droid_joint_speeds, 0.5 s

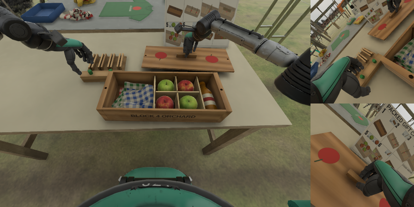R joints 86 28 -81 59 59 -54 34, 720 -169 61, 1 0 -100, 100 6 1, 11, tips 18 33 124, 20 60 126, 3 58 125, -12 56 121, -28 55 109. L joints 69 73 -58 110 73 -61 19, 532 288 129, 0 0 -100, -95 31 0, 56, tips 15 -11 124, 21 -82 125, 4 -82 125, -13 -83 122, -28 -85 109. Torso joints 233. Base. Head 0 49. Camera 136 0 451, 55 0 -83, 0 -100 0

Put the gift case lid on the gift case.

[0.09, 0.02, -0.04, 0.04, 0.07, -0.05, 0.00, 1.00, -0.002, -0.002, 0.000, 0.000, 0.000, 0.000, 0.000, 0.000, 0.000, 0.000, 0.000, 0.000, 0.000, 0.000, 0.000, 0.00, 0.00, 0.00, 0.00, 0.00, 0.00, 0.00, 0.41, 0.000, 0.000, 0.000, 0.000, 0.000, 0.000, 0.000, 0.000, 0.000, 0.000, 0.000, 0.000, 0.000, 0.000, 0.000, 0.001, 0.000, 0.000, 0.000, 0.00, 0.00]
